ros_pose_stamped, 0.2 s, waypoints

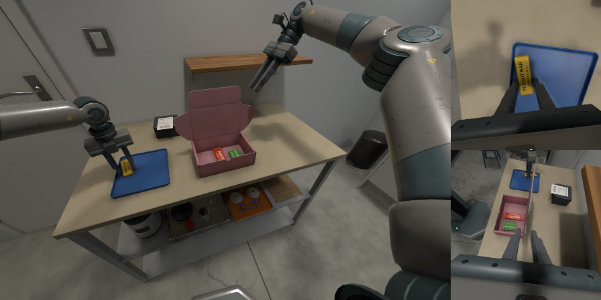R 730 -261 279, -7 58 -81, 99 12 0, 26. L 637 285 19, 0 0 -100, 38 -93 0, 40. Base. Camera 139 -17 485, 75 -16 -65, -21 -98 0
right_pose: {position: {x: 0.7300, y: -0.2612, z: 0.2786}, orientation: {x: -0.631, y: -0.712, z: -0.204, w: 0.229}}
right_gripper: {position: 0.0262}
left_pose: {position: {x: 0.6368, y: 0.2853, z: 0.0188}, orientation: {x: 0.981, y: 0.194, z: 0.001, w: 0.001}}
left_gripper: {position: 0.0395}
base: {forward: 0.0000, left: 0.0000, turn_left: 0.000}

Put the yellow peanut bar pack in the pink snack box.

right_pose: {position: {x: 0.7300, y: -0.2609, z: 0.2787}, orientation: {x: -0.629, y: -0.715, z: -0.204, w: 0.229}}
left_pose: {position: {x: 0.6363, y: 0.2833, z: 0.0338}, orientation: {x: 0.982, y: 0.191, z: 0.000, w: 0.004}}
left_gripper: {position: 0.0300}
base: {forward: 0.0000, left: -0.0004, turn_left: 0.000}
